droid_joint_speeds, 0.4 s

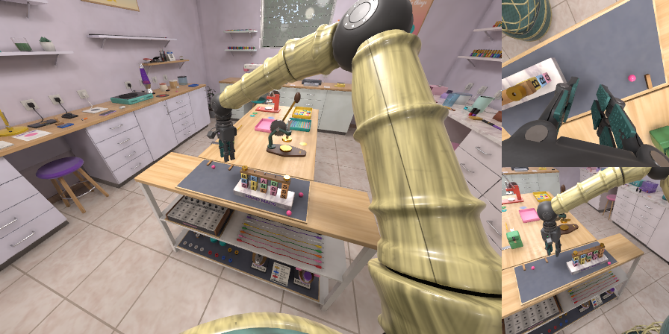R joints 133 11 35 86 -36 -63 110, 817 -50 162, -2 -1 -100, 95 31 -2, 34. Torso joints 494. Base. Head -12 36. Camera 137 -19 579, 79 -17 -59, -21 -98 0

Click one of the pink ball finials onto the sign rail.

[-0.44, -0.19, 0.17, -0.61, -0.11, -0.14, -0.72, 0.69, -0.003, 0.000, 0.000, 0.000, 0.00, 0.00]
